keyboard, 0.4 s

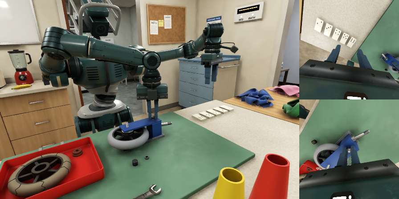R 1 258 585, 0 100 0, 100 0 -1, 12. L 271 165 741, 1 100 -1, -70 0 -71, 53. Base. Camera 360, -1 31 95, 100 5 0

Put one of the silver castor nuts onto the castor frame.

R> a1 r1 e41 x5
